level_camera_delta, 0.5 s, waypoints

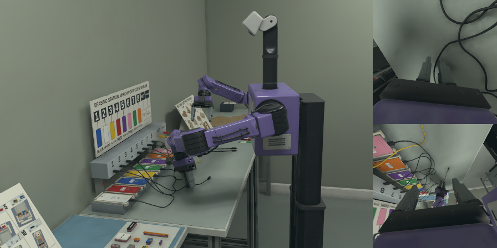R 57 450 1905, -17 82 -55, 96 0 -29, 84. L -16 661 1533, 23 94 -26, -62 34 71, 22. Base. Camera 691, -1 24 97, 100 5 0

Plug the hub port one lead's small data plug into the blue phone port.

R500500500 L502508498500500500478 B500500500
